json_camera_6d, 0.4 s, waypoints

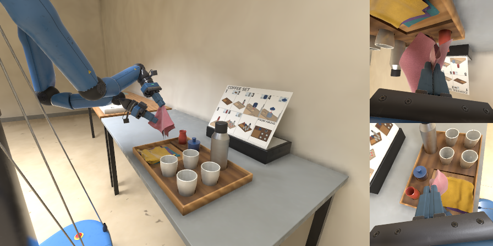R -119 -98 896, 57 81 -15, -54 24 -81, 2. L -156 -17 932, 85 51 12, 9 -37 92, 6. Base. Camera 1233, 2 -95 -30
{"right": {"position": [-0.119, -0.098, 0.896], "rotation": [0.616, -0.539, -0.574, -0.543, 0.237, -0.805], "gripper": 0.002}, "left": {"position": [-0.156, -0.017, 0.932], "rotation": [-0.513, 0.777, 0.365, 0.090, -0.374, 0.923], "gripper": 0.006}, "base": [0.000, 0.000, 0.000]}

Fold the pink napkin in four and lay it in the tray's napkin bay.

{"right": {"position": [-0.115, -0.094, 0.887], "rotation": [0.652, -0.500, -0.570, -0.515, 0.259, -0.817], "gripper": 0.001}, "left": {"position": [-0.158, -0.022, 0.928], "rotation": [-0.516, 0.747, 0.420, 0.220, -0.358, 0.907], "gripper": 0.004}, "base": [0.000, 0.000, 0.000]}
